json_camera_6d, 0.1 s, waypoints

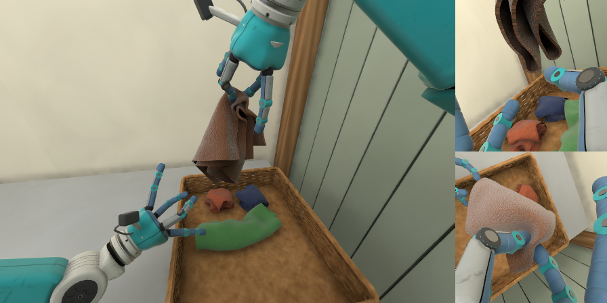R 20 -101 302, -28 53 80, 85 -26 46, 3, tips 0 -9 121, 76 0 122, 0 7 118, -75 0 122. L -95 110 383, 70 -50 51, 57 -4 -82, 40, tips 0 26 123, 96 0 109, 0 -27 124, -96 0 109. Base. Head 9 29. Camera 512, 0 -88 -48
{"right": {"position": [0.020, -0.101, 0.302], "rotation": [-0.448, -0.810, 0.379, 0.850, -0.256, 0.460], "gripper": 0.003, "thumb": [0.000, -0.009, 0.121], "index": [0.076, 0.000, 0.122], "middle": [0.000, 0.007, 0.118], "ring": [-0.075, 0.000, 0.122]}, "left": {"position": [-0.095, 0.110, 0.383], "rotation": [-0.431, -0.864, -0.259, 0.574, -0.041, -0.818], "gripper": 0.040, "thumb": [0.000, 0.026, 0.123], "index": [0.096, 0.000, 0.109], "middle": [0.000, -0.027, 0.124], "ring": [-0.096, 0.000, 0.109]}, "base": [0.000, 0.000, 0.000], "head": [0.150, 0.499]}

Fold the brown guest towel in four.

{"right": {"position": [0.020, -0.101, 0.302], "rotation": [-0.450, -0.810, 0.376, 0.848, -0.256, 0.464], "gripper": 0.000, "thumb": [0.000, 0.009, 0.107], "index": [0.076, 0.000, 0.122], "middle": [0.000, -0.016, 0.100], "ring": [-0.075, 0.000, 0.122]}, "left": {"position": [-0.090, 0.110, 0.388], "rotation": [-0.470, -0.840, -0.269, 0.575, -0.061, -0.816], "gripper": 0.039, "thumb": [0.000, 0.026, 0.123], "index": [0.096, 0.000, 0.108], "middle": [0.000, -0.025, 0.123], "ring": [-0.096, 0.000, 0.109]}, "base": [0.000, 0.000, 0.000], "head": [0.149, 0.501]}
